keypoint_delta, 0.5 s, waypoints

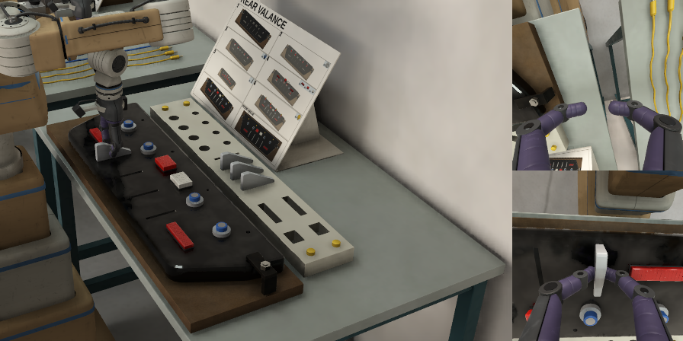R -306 969 1648, -3 100 3, -50 -4 86, 5, tips 0 -9 144, 0 12 145. L -437 890 2063, 0 100 0, -34 0 94, 26, tips 0 22 130, 0 -21 130. Base. Camera 1031, 2 52 85, 100 -4 0

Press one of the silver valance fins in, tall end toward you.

R500475500506501489494499511t500491501i500506501 L500500501501500498501499498t500500500 B500500500
